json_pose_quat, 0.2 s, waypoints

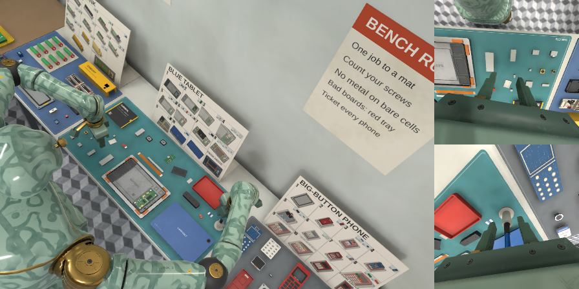R 532 -342 59, -17 7 -98, -38 -93 -1, 46. L 406 210 85, 0 0 -100, 18 98 0, 43. Base. Camera 57 -499 1282, 48 27 -84, 68 -72 15
{"right": {"position": [0.532, -0.342, 0.059], "rotation": [0.020, -0.977, 0.192, 0.089], "gripper": 0.046}, "left": {"position": [0.406, 0.210, 0.085], "rotation": [0.002, -0.091, -0.996, 0.000], "gripper": 0.043}, "base": [0.000, 0.000, 0.000]}

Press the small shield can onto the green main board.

{}
